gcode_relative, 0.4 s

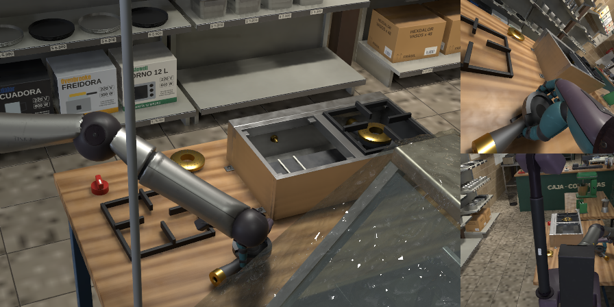R 712 -145 47, 8 15 -99, 43 89 17, 79, tips 16 2 124, 22 94 125, 4 99 125, -13 97 122, -27 92 108. Base. Camera 265 -1275 1126, 27 78 -56, 95 -30 4

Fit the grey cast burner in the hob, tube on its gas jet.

G91 G1 X0.7 Y-0.2 Z38.6 A0.0 B0.0 C0.0 S64.7
M100 (ring) 0.9 -0.4 0.3
